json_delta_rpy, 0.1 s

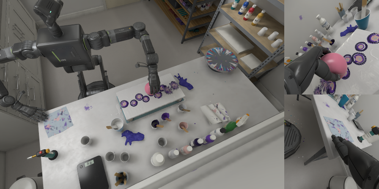R 337 -366 -14, 3 2 -100, 51 86 3, 29, tips 56 104 74, 26 143 97, 4 153 102, -17 145 98, -40 123 85. L 383 560 188, 1 1 -100, -100 5 -1, 74, tips 16 0 125, 21 -89 125, 4 -90 125, -13 -86 122, -28 -86 109. Base. Camera 890 395 1097, -46 9 -89, 19 98 0

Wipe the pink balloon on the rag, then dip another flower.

{"right": {"grip": 0.15}, "left": {"position": {"x": 1.3, "y": -30.1, "z": -0.7}, "rotation": {"roll": 0.1, "pitch": -0.1, "yaw": -3.7}, "grip": 0.62}}
